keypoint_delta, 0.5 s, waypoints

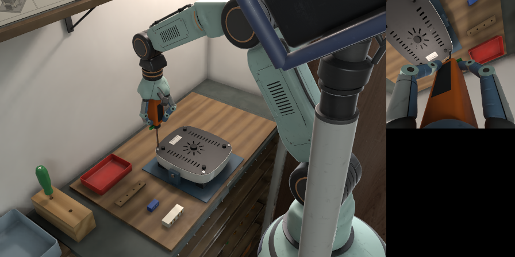R -119 658 907, -1 100 2, -100 -2 8, 38, tips 0 -27 145, 20 12 145, -26 16 145. Base. Camera 892, 0 61 79, 100 0 0

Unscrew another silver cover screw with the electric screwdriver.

R546486570486500499516501496t500538476i458476461m545473463 B500500500
